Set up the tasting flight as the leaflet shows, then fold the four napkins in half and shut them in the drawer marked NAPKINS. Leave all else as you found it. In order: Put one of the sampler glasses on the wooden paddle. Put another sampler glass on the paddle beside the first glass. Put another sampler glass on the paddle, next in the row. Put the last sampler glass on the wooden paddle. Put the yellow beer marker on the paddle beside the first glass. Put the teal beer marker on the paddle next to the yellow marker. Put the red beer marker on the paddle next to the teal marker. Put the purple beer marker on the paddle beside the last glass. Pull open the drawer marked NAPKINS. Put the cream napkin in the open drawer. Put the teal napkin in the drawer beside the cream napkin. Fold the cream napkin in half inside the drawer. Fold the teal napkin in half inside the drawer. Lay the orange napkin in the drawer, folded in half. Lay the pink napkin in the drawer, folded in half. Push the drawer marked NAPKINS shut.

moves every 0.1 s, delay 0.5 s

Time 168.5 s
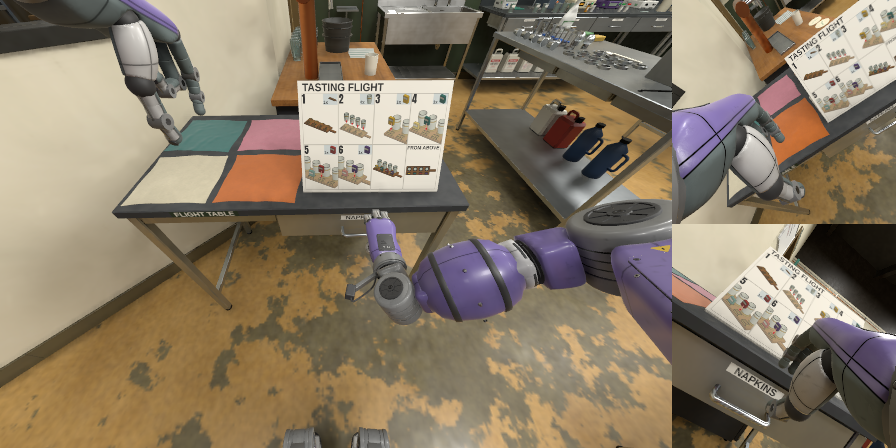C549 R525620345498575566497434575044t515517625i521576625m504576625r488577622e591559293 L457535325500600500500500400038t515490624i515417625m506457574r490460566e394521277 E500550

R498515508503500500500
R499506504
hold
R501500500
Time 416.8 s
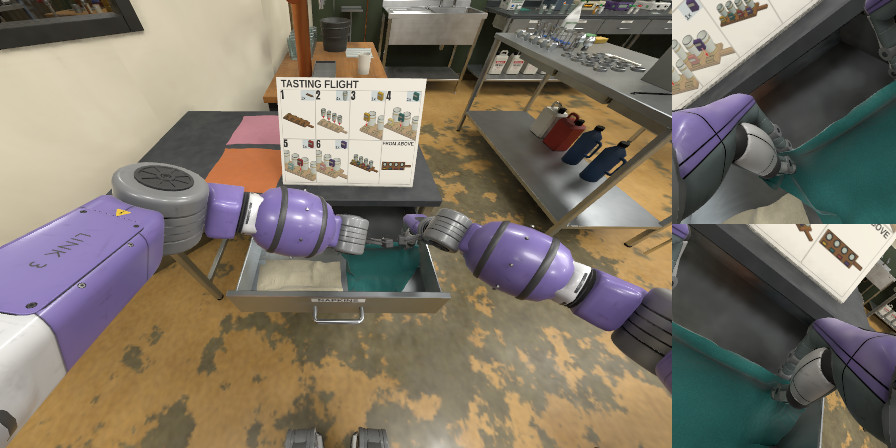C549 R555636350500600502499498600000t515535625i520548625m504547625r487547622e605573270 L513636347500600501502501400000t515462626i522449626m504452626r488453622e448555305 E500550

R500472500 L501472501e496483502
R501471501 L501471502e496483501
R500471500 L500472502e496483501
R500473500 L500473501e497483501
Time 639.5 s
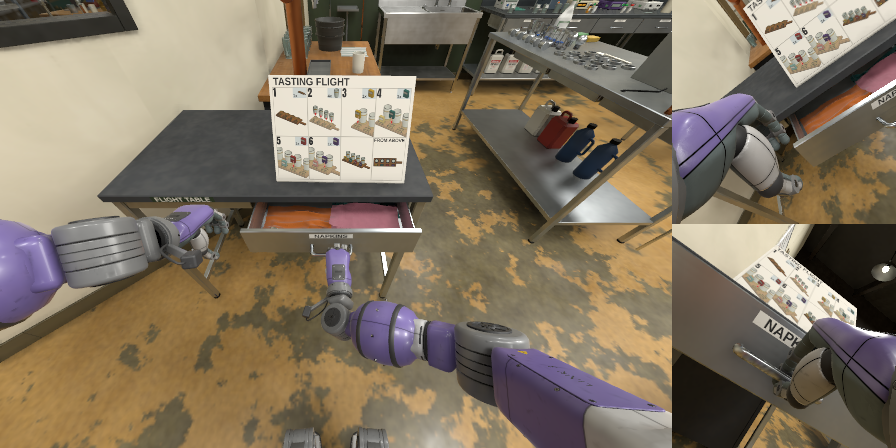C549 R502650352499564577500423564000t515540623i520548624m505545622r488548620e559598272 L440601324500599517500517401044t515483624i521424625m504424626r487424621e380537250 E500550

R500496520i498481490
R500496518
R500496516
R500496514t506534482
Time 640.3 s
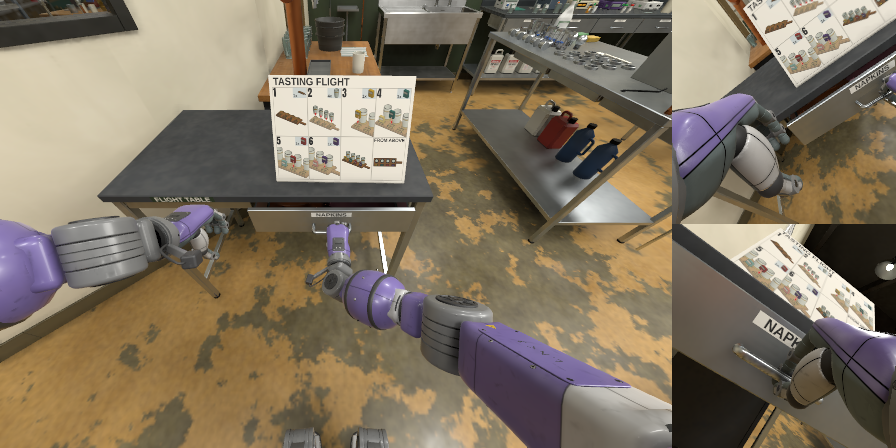C549 R502649372499564577500423564000t515539623i521548624m505545622r488547620e547593279 L440601324500599517500517401044t515483624i521424625m504424626r487424621e380537250 E500550

R500496507
R500496505
R500496504
hold
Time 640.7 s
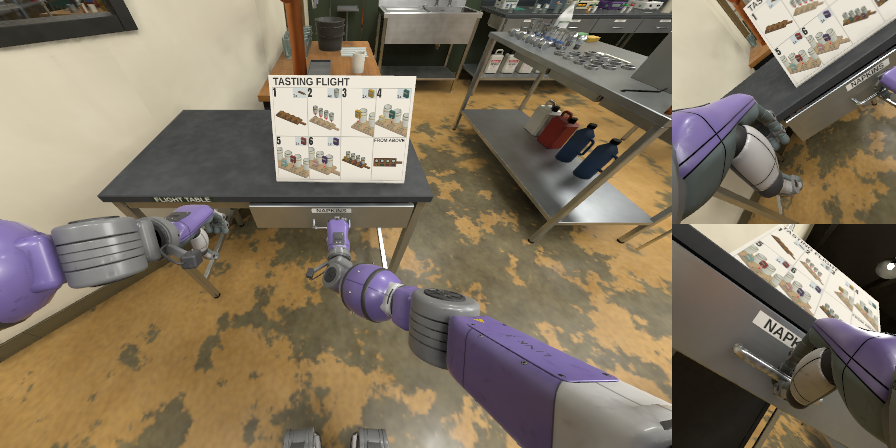C549 R502649376499564577500423564000t515539623i521548624m505545622r488547620e543591280 L440601324500599517500517401044t515483624i521424625m504424626r487424621e380537250 E500550

Rt505534483
hold
Rm500496498r500498499
R500496503
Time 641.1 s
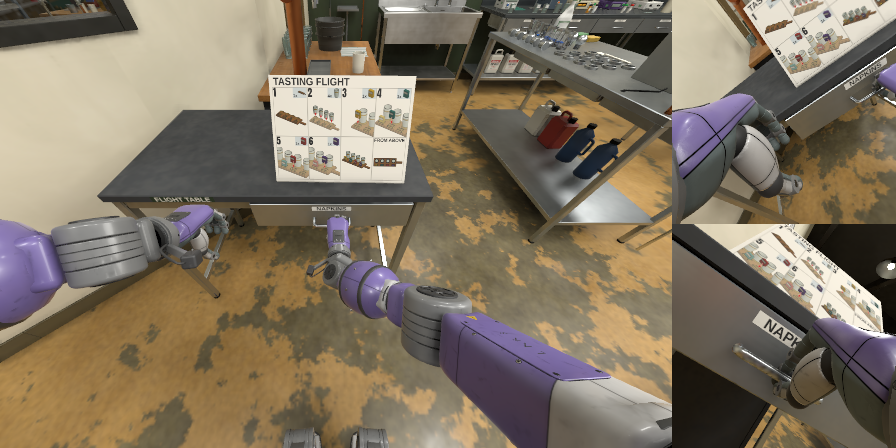C549 R502649377499564577500423564000t515539623i521548624m505545622r488547620e541591281 L440601324500599517500517401044t515483624i521424625m504424626r487424621e380537250 E500550

R500496505
R500497505r501498499
R500497505
R500497505
R500497505
R500497505
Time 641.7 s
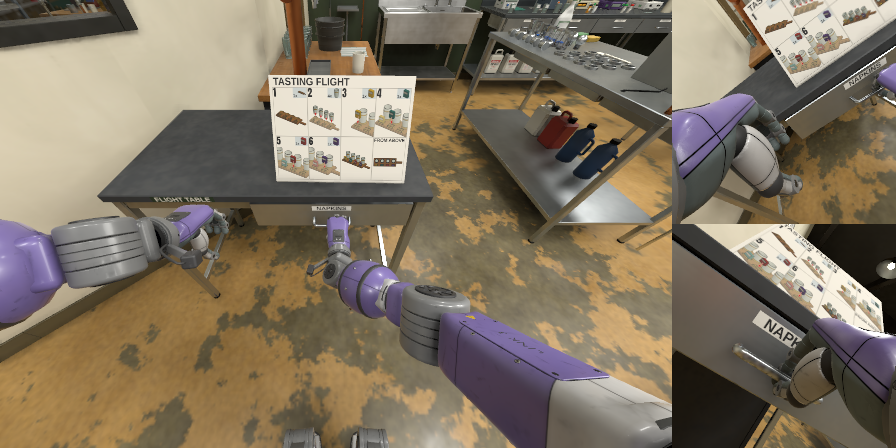C549 R502649378499564576500424564000t515539623i521548624m505545622r488546620e540590281 L440601324500599517500517401044t515483624i521424625m504424626r487424621e380537250 E500550

R500497505
hold
hold
hold
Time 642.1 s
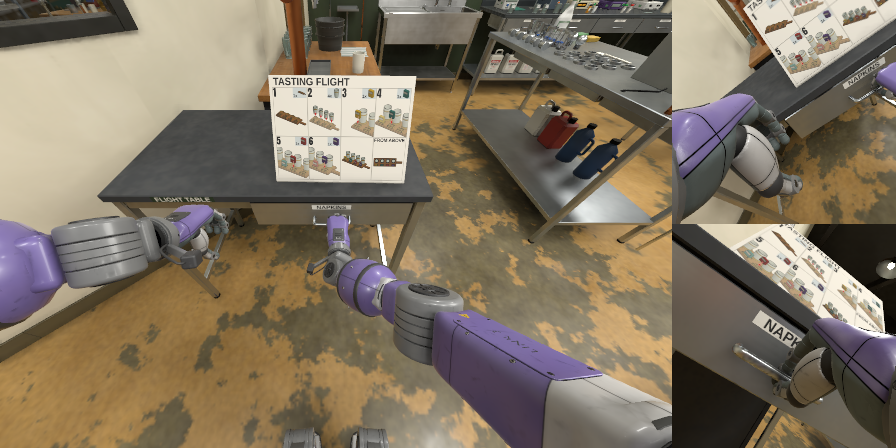C549 R502650379499564577500423564000t515539623i521548624m505545622r488546620e537590281 L440601324500599517500517401044t515483624i521424625m504424626r487424621e380537250 E500550

R500498502t503518493i499490496m500498499r500499499
Rt499500500i500499500m500499500r500499500
Rt500499500i500501500m500501500r500501500
Rt500499500i499501500m500502500r500502500
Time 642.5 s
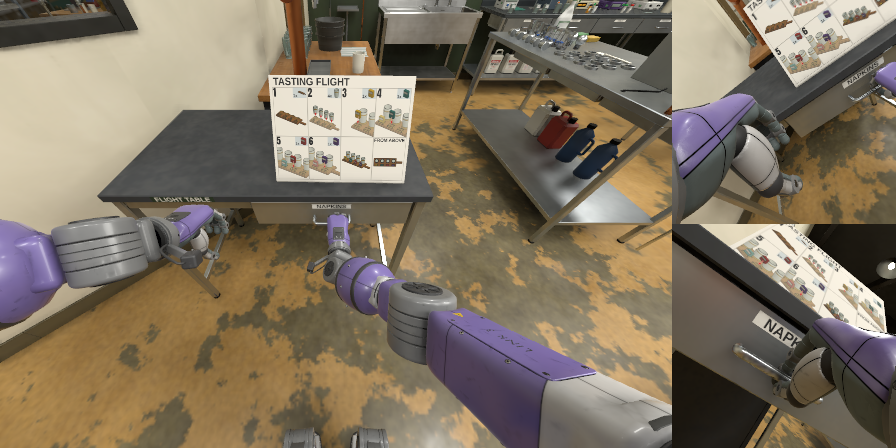C549 R502650380499564577500423564000t515539623i521548624m505545622r488546620e535589281 L440601324500599517500517401044t515483624i521424625m504424626r487424621e380537250 E500550

Rt500500499i500502500m500503500r500503500
Rt500500499i500506501m500504500r500504500
Rt500494499i500515499m500513501r500511501
Rt500487500i500521499m500517502r500516501
Ri499518499m499515502r500512501
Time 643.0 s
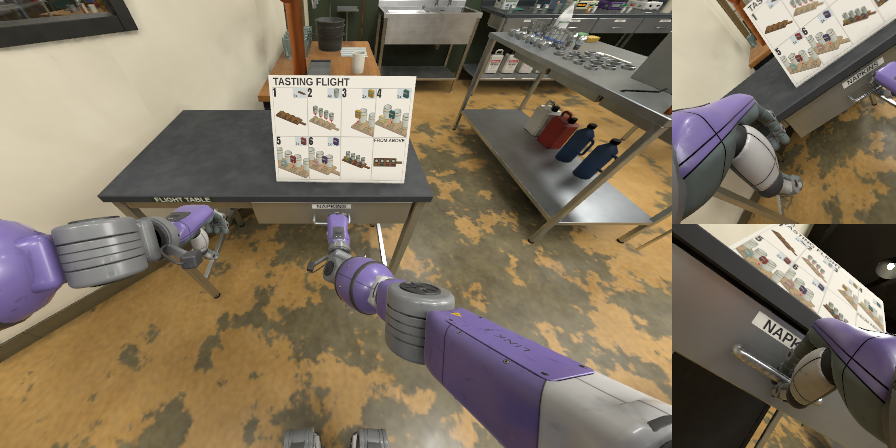C549 R502649380499564577500423564000t515536624i522549625m505544622r488546620e534589282 L440601324500599517500517401044t515483624i521424625m504424626r487424621e380537250 E500550

Rt500495501i500508500m499510502r499510501
Rt500501501m499507502
Rm499507502
Rt500502500m499507502r500502500
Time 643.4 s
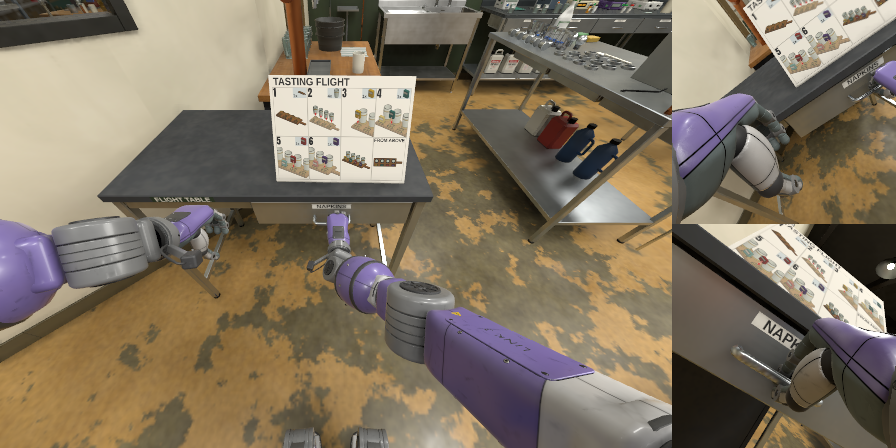C549 R502649381499564577500423564003t515534624i521553626m505550622r488552620e534589282 L440601324500599517500517401044t515483624i521424625m504424626r487424621e380537250 E500550

Rm499508502
R500500501m499508502
hold
R501500501m500508502
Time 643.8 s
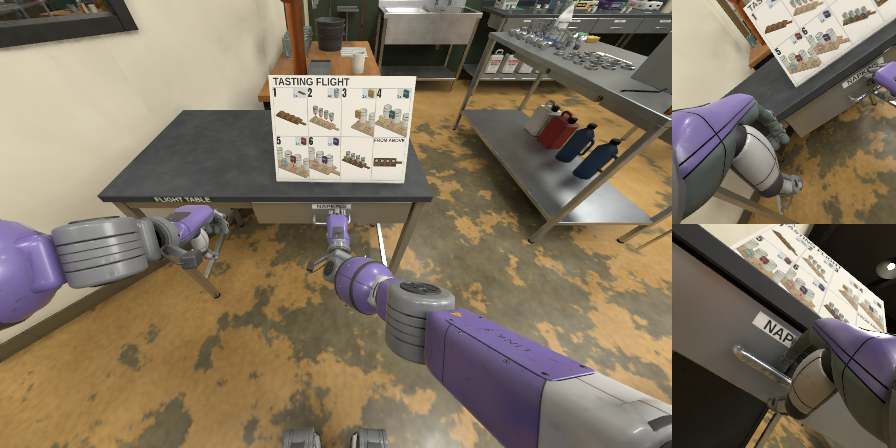C549 R502649380499564577500423564027t515524625i521568625m504564624r487567621e534589282 L440601324500599517500517401044t515483624i521424625m504424626r487424621e380537250 E500550

hold
hold
R501499501
Rm500507502
hold
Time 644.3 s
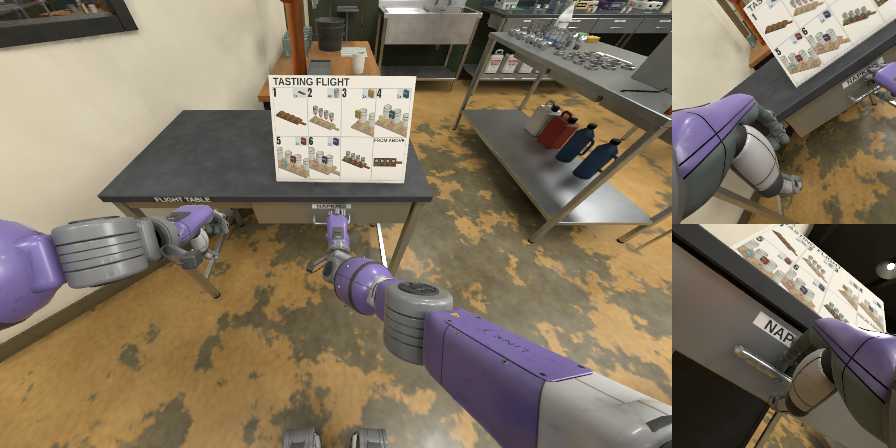C549 R502649380499564577500423564027t515526624i521568625m504566625r487568621e533589281 L440601324500599517500517401044t515483624i521424625m504424626r487424621e380537250 E500550

hold
R499497498m499506501
R500493493
R501491491
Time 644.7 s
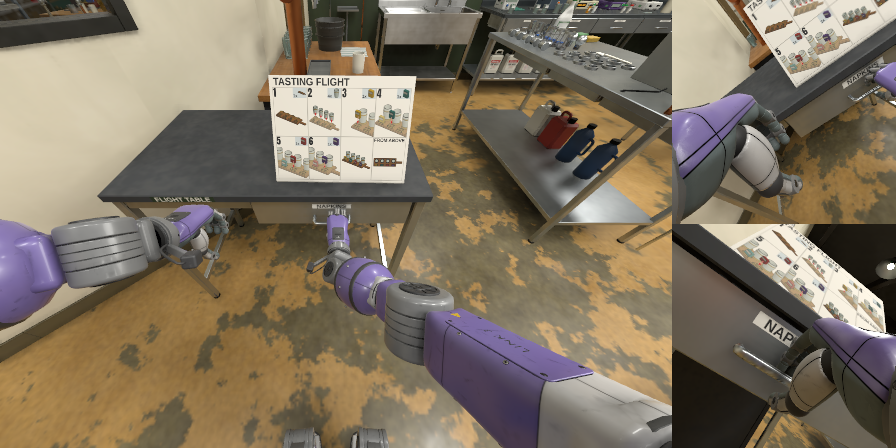C549 R502649380499564577500423564027t515526624i521568625m504568625r487568621e534589281 L440601324500599517500517401044t515483624i521424625m504424626r487424621e380537250 E500550

R501490490m500497499
R499491490m501495499
R500492489m501495499
R500492489e518501499
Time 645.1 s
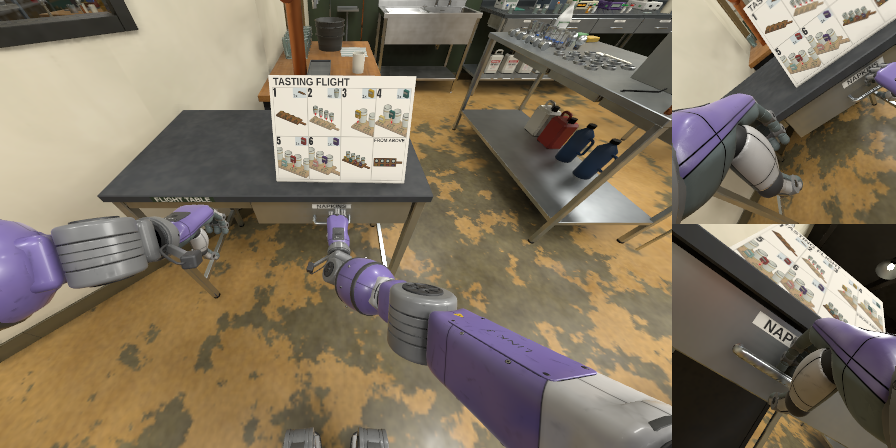C549 R502649379500564577500423564029t515526624i521568625m504570626r487568621e537589281 L440601324500599517500517401044t515483624i521424625m504424626r487424621e380537250 E500550

R501492491
R500494495m500499500
hold
hold
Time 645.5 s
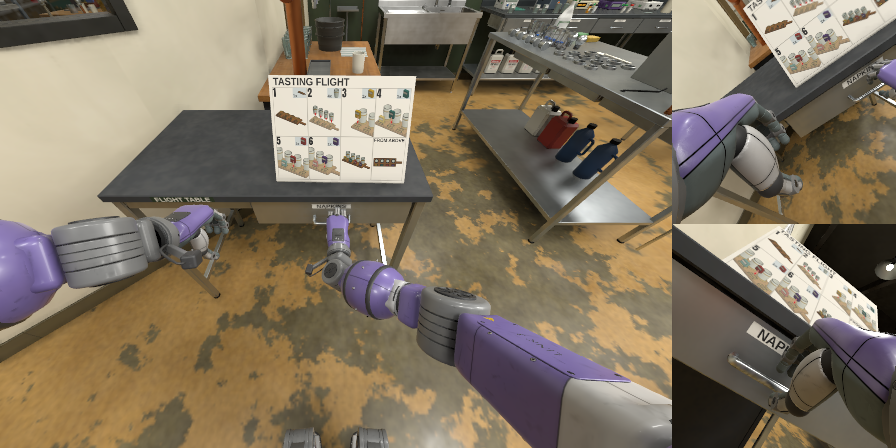C549 R502645375500564577500423564029t515526624i521568625m504570626r487568621e550592280 L440601324500599517500517401044t515483624i521424625m504424626r487424621e380537250 E500550

R500500500
R500499499t500497500i500503500m500503500r500503500 Lt500502500i500498500m500498499r500497500
R500496495t500492500i500508500m500509500r500509500 Lt500508500i500492500m500492499r500492500
R500491489t500486500i500514500m500514500r500513500 Lt500513500i500487500m500487500r500487500
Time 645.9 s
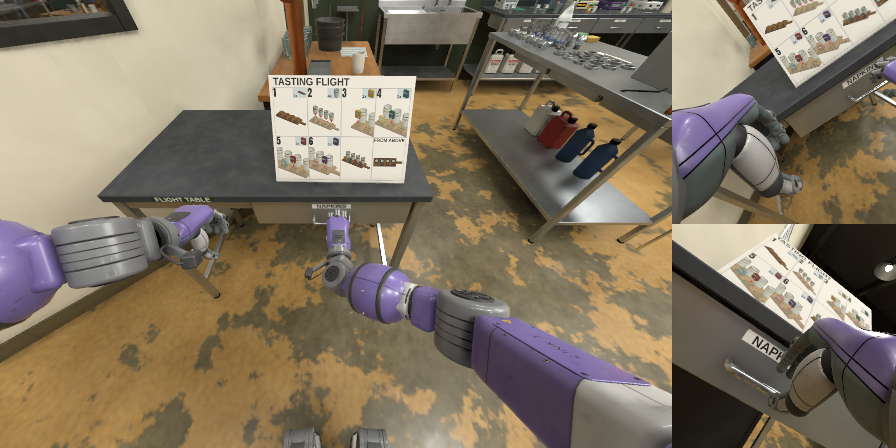C549 R502642372500564577500423564028t515526624i521568625m504569626r487568621e554593280 L440601324500599517500517401044t515483624i521424625m504424626r487424621e380537250 E500550

R502485482t500483500i500517500m500517500r500515501 Lt500517500i500483500m500483500r500484500
R503481476t500482500i500518500m500517500r500517500 Lt500518500i500482500m500483500r500485500
R508481473498500500500t500482500i500517500m500517500r500518500 Lt500518498i500483499m500483500r500482500
R512481472495500500500t500483499i499514500m500517499r500515499
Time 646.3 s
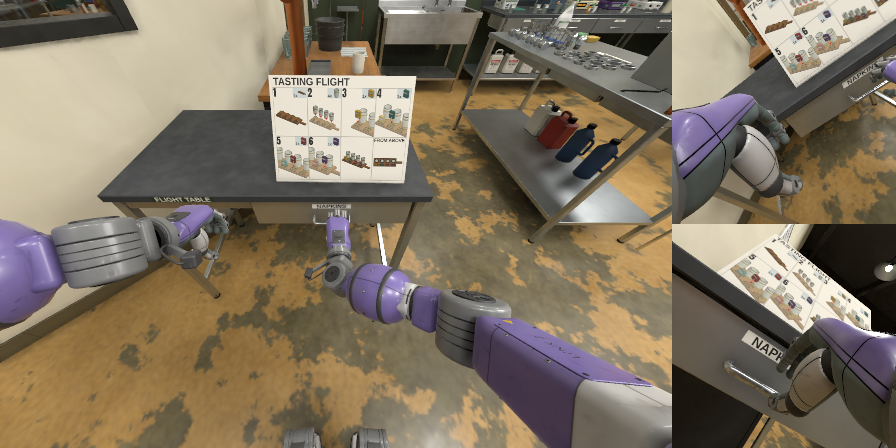C549 R502641371499564577500423564033t515523624i521571625m504571626r487572621e556593280 L440601324500599517500517401048t515485624i521421625m504421625r487421622e380537250 E500550

R518481470493500500500t500486498i499510499m500514499r500513500e538495490
R521482469493500500500i500507499r500509500e538493491
R524483468492500499500i500505499e537492489
R524483467491500499500e536491487
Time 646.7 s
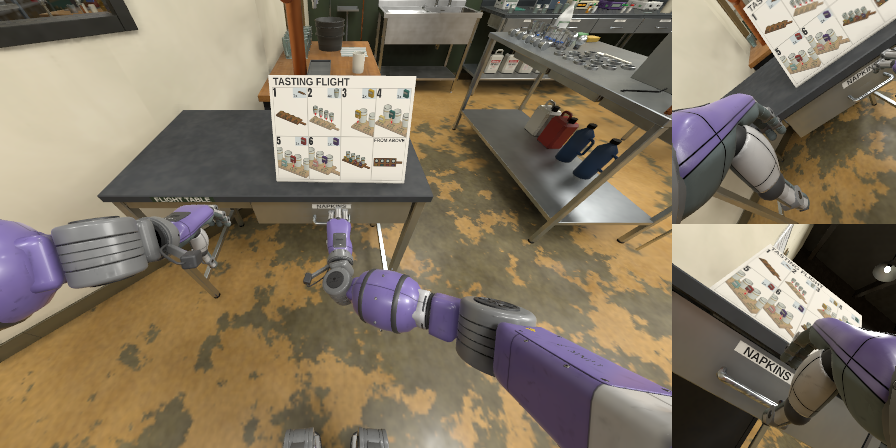C549 R503634362499565576500424565076t515502625i521593626m504592626r487593622e566594276 L440601324500599517500517401092t515507624i521398625m504400625r487400622e380537250 E500550

R524482468492500500500e533489487
R524483469492500500500
R524483469491500500500
R524483468491500500500
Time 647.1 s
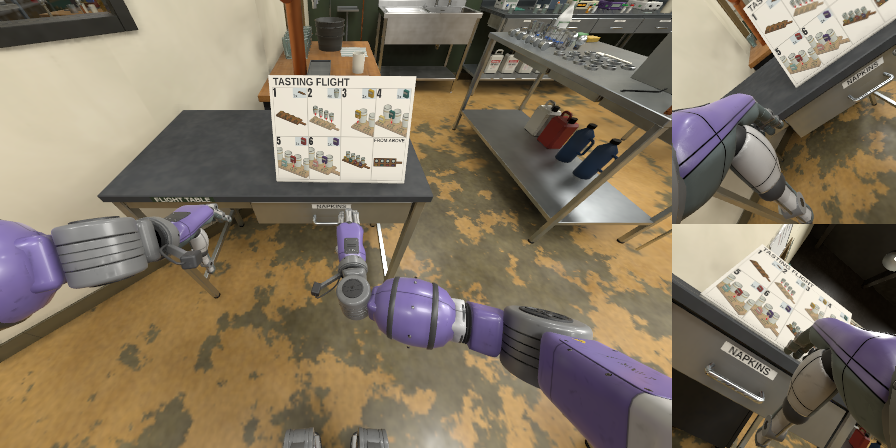C549 R512627348500573569500431573096t515488623i521605624m504606625r487607622e582591272 L440601324500599517500517401096t515512623i521394624m504394625r487393622e380537250 E500550

R524483468492501500500
R524483469492501500500e526482488
R524483468491500500500e527479488
R523484470491500500500e525478487
